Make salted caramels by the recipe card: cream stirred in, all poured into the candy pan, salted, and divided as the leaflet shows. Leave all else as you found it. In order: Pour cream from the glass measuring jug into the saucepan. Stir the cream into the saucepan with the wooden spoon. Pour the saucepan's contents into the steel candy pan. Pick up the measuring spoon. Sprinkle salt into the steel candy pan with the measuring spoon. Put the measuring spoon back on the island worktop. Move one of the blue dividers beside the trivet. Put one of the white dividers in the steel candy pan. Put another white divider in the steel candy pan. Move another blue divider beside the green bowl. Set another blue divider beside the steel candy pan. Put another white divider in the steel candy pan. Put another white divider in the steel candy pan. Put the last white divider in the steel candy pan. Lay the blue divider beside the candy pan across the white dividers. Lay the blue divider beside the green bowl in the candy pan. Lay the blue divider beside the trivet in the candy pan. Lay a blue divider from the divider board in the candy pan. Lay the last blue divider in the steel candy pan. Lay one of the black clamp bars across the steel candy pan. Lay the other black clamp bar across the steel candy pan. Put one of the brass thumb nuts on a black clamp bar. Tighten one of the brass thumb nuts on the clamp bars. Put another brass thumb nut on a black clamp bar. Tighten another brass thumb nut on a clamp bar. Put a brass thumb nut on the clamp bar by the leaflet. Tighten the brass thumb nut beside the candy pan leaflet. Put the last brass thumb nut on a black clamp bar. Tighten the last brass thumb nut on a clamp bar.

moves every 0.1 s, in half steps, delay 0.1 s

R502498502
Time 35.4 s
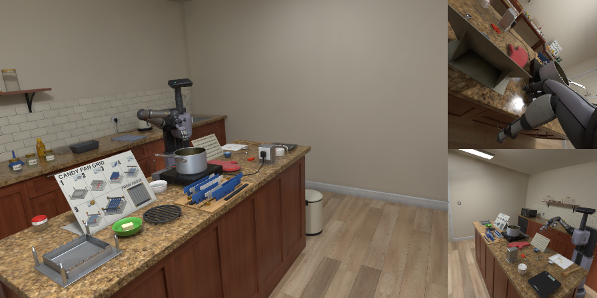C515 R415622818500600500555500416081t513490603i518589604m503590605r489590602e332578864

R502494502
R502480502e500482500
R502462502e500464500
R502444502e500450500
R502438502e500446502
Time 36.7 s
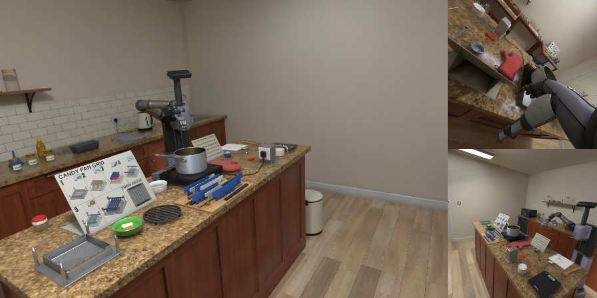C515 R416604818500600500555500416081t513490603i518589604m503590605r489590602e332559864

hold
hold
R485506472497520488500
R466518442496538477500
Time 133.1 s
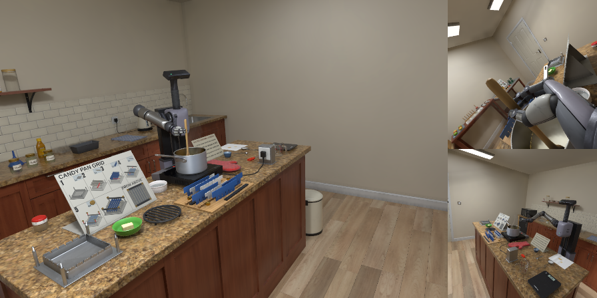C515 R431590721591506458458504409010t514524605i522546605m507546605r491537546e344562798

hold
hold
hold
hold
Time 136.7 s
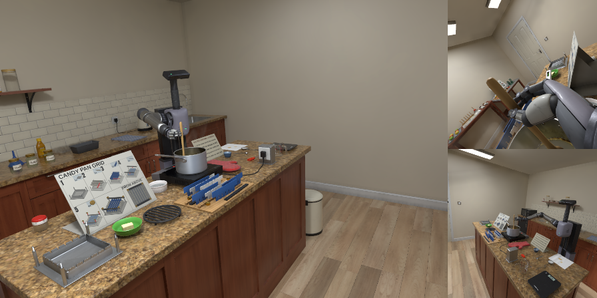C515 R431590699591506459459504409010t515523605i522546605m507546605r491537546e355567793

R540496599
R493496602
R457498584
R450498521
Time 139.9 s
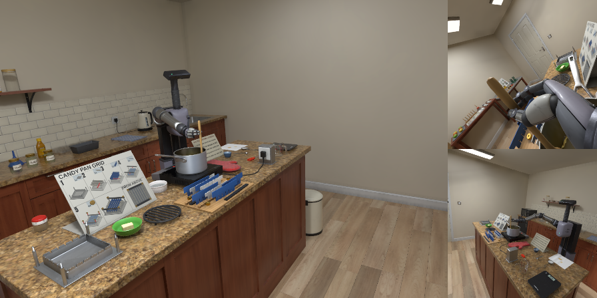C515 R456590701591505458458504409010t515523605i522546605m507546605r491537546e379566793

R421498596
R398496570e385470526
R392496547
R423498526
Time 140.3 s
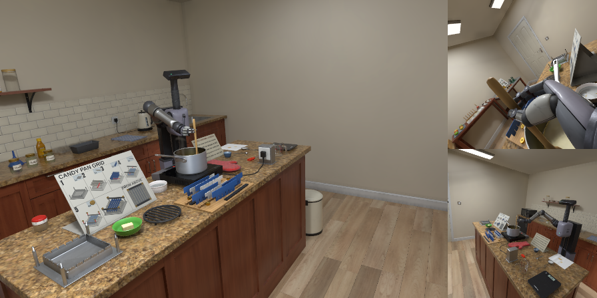C515 R444590718590506458458503410010t515523605i522546605m507546605r491537546e361556797

hold
hold
hold
hold
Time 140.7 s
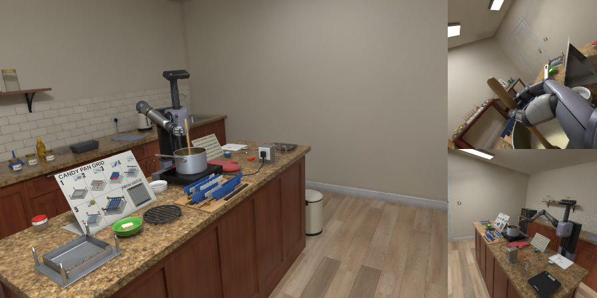C515 R434590721591505458458504409010t515523605i522546605m507546605r491537546e351556800

hold
hold
hold
R459498486
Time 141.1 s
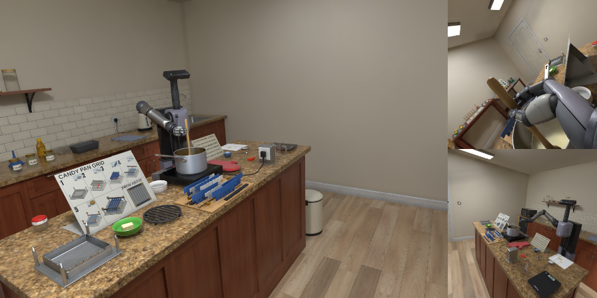C515 R434590721591505458458504409010t515523605i522546605m507546605r491537546e351556800

R424498462
R415496427
R442498399i496488495
R494498389
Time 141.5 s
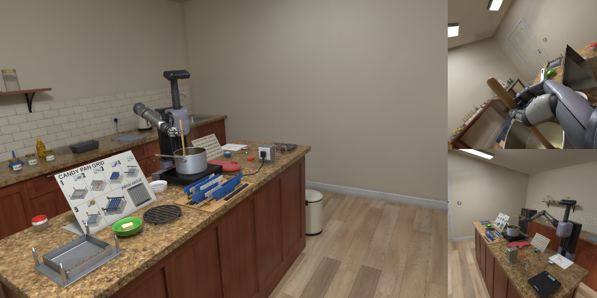C515 R424590715591505458458504409010t515523605i522546605m507546605r491537546e344560800

R541498394
R583498420
R610500453
R621498499
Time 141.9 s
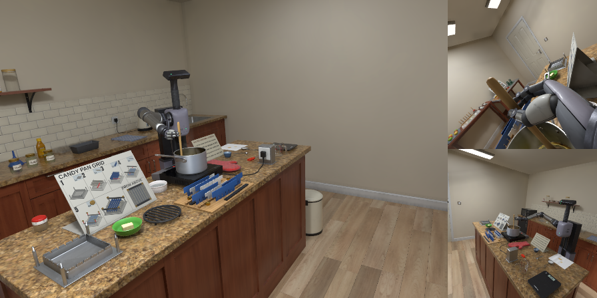C515 R427590695591506459459504409010t515524605i523546605m507546605r491537546e356567793

R621496539
R596496579
R563496605
R514498614
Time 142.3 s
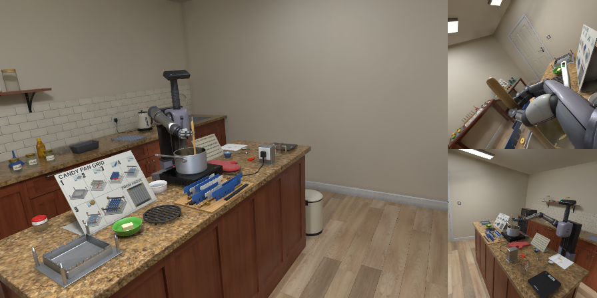C515 R448590699591506459459504409010t515524605i523546605m507546605r491537546e373565793

R473498606
R435498560e425468520
R419498505e427494508
R439498449
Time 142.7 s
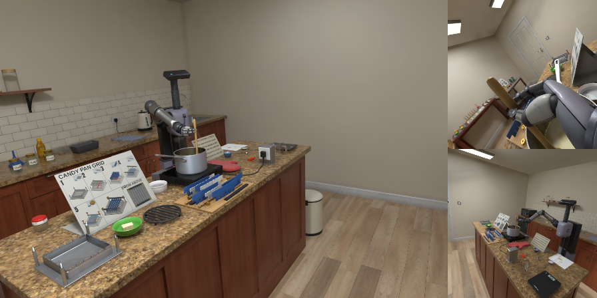C515 R445590716591506458458504409010t515523605i523546605m507546605r491537546e365555797

R475500413
R521500402
R552498407
R579498434
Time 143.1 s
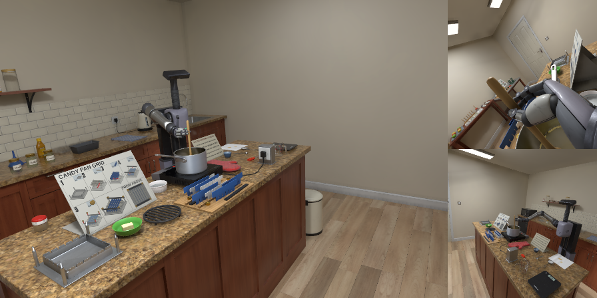C515 R439590703591506459458504409010t515524605i523546605m507546605r491537546e364561794

R588498467
R554496520
R501494564
R444494572
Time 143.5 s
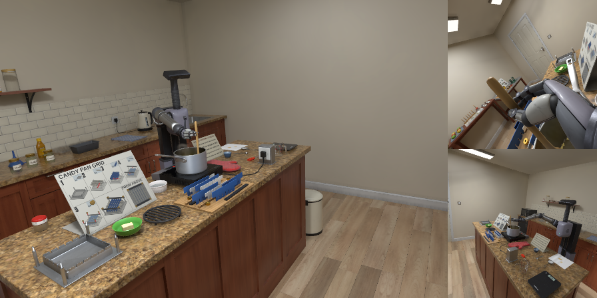C515 R452591695591506459459504409010t515524605i523546605m507546605r491537546e379568792

R408496557
R395498523
R398500493
R425498452
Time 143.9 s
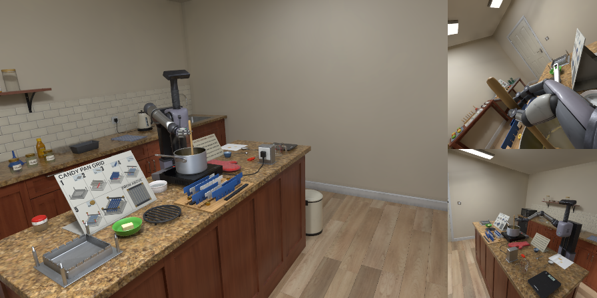C515 R438590705591505458458504409010t515524605i523546605m507546605r491537546e363560795

R464498422
R523500432
R578500468
R609498520
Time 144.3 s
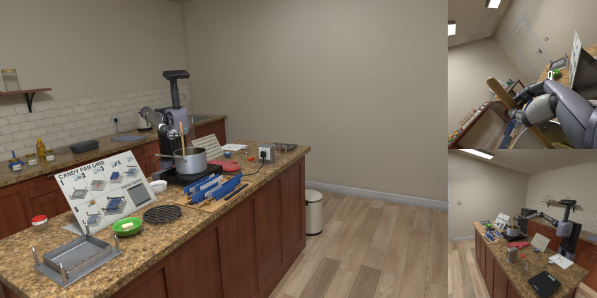C515 R430590694591506459458504409010t515524605i523546605m507546605r491537546e360567792

R608496562t502530488m497488494
R572496596e533440528
R530496616
R478498614t503529488m496487493
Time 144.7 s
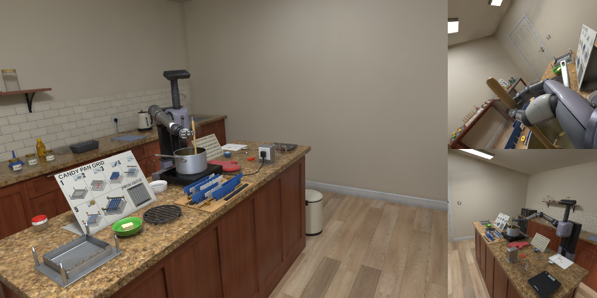C515 R448590702591505459459504409010t515524605i523546605m508546605r491537546e373562794

R437498600
R404498566
R388498528
R389498482
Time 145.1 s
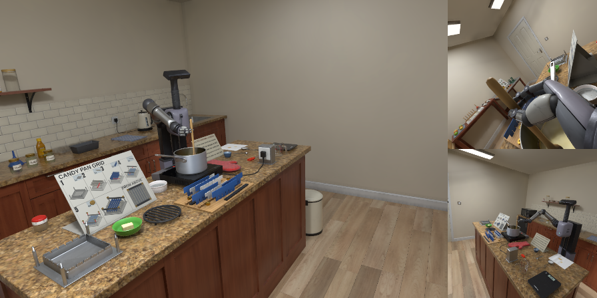C515 R439590719591506458458504409010t515524605i523546605m508546605r491537546e360553800

R404500441
R439498407
R480500387
R528498388
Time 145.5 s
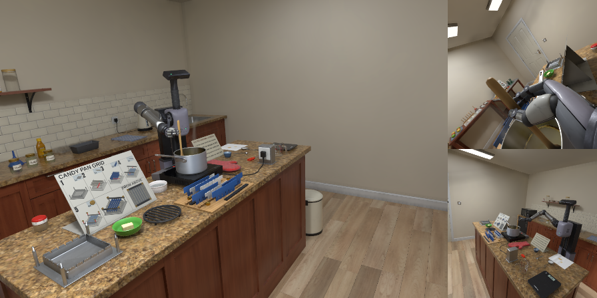C515 R422590711591505459458504409010t515524605i523546605m508546605r491537546e347558800

R565498400
R594498426
R614498452
R624498487
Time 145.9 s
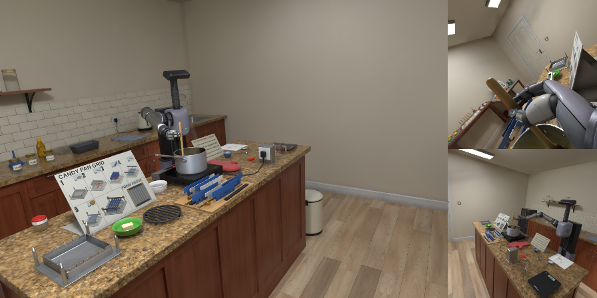C515 R430590692591506459459504409010t515524605i523546605m508547605r491537546e362567792

R626498521
R610496564
R580496595t504529488m496486492e543432535
R530496614
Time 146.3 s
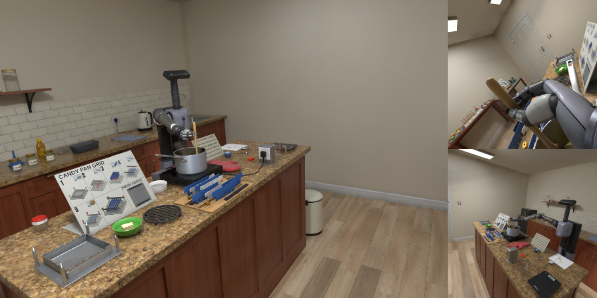C515 R452590693591506459459504409010t515524605i523546605m508547605r491537546e381569792

R483498619
R440498608m498488493
R412498589
R393496561
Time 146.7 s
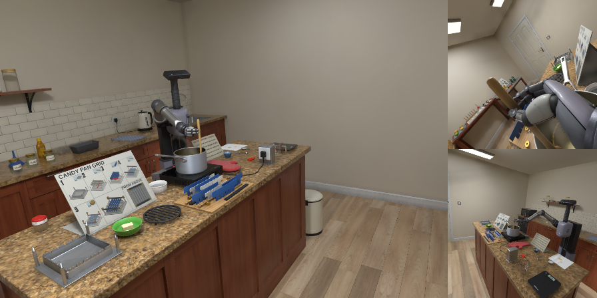C515 R452590713591506458458503409010t515524605i523546605m507546605r491537546e376554799

R391498539t504529488m496486492
R423498520
R463500510
Rm499489495
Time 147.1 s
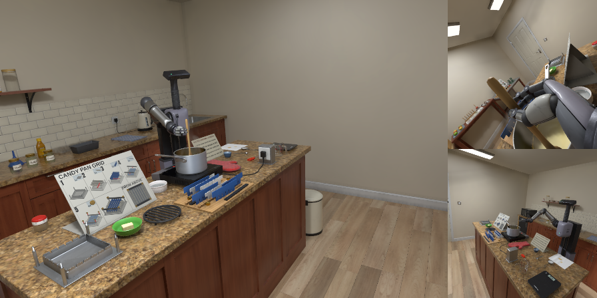C515 R433590721591505458458504409010t515524605i523546605m505546605r491537546e358549802

hold
hold
hold
hold
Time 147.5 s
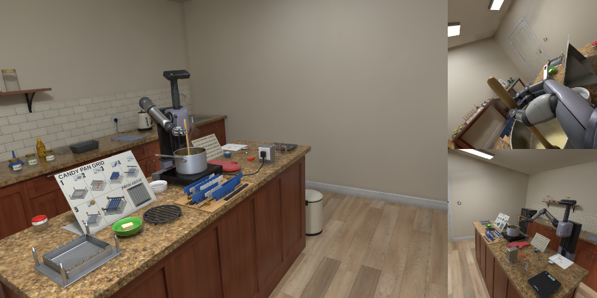C515 R432590721591506458458504409010t515524605i523546605m505547606r491537546e356550802

hold
R464496480
R431496452
R426498416t503529488i494487494
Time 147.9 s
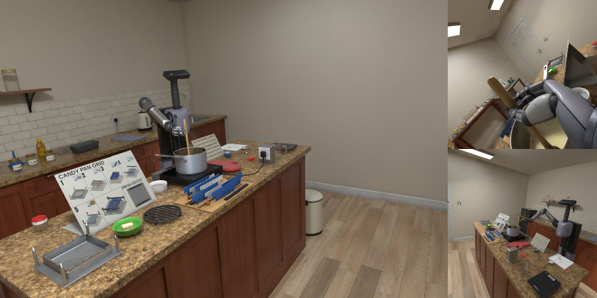C515 R431590720591506458458503409010t515524605i523546605m505547606r491537546e355550802

R455500393
R508500386i495485493
R553498395t502528488i497482491m500490494
R587498415t501527489i498480490m500491495
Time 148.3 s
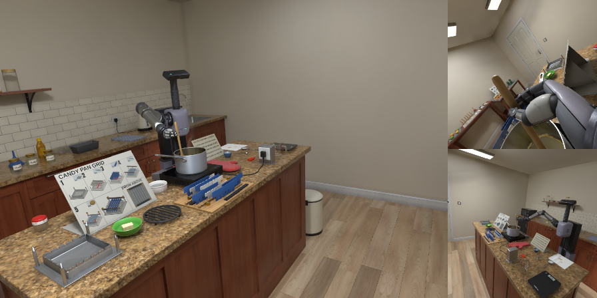C515 R422590703591505459458504409010t516525605i517548606m505546605r491537546e353559797

R607498439
R620498472t500528488i496485493m499489494
R622498509i495487494
R590496558i495489495e568462521
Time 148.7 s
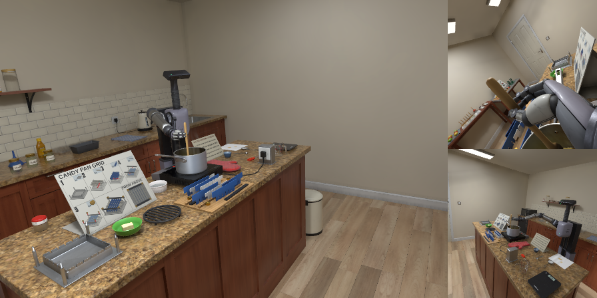C515 R439590689591506459458504409010t514524605i523546605m506547605r491537546e373569791

R540496593t503529488m497487493e512422536
R473494600i496487494m497486492e456412534
R427498585
R401498558m499488494
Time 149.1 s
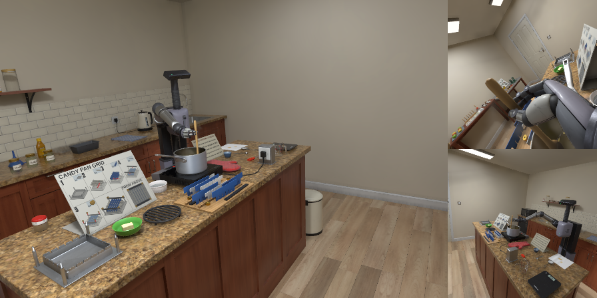C515 R448590702591506458458503409010t514524605i522546605m505547605r491537546e378559796

R394500533m504493497
R395500505
R405498484m500490495
R462498460m499487493
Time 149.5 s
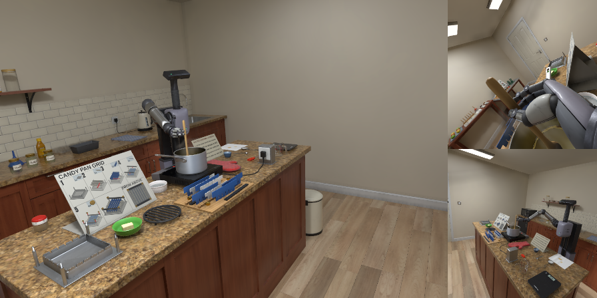C515 R430590708591506458458504409010t514524605i523546605m505548606r491537546e360553799

R526498448
R582500470
R602500509
R593498556
